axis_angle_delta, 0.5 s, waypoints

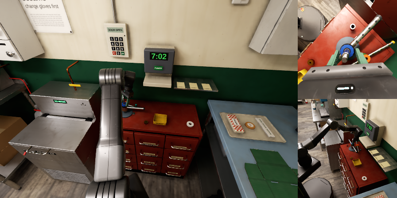R 674 -279 106, -7 33 -94, 98 19 0, 52. Base. Camera -93 -46 756, 68 -40 -62, -51 -86 0

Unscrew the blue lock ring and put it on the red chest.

position: -0.4 0.0 0.1; rotation: 0.00 0.00 -1.00 35.6; gripper: 1.2
base: 0.0 0.0 0.0
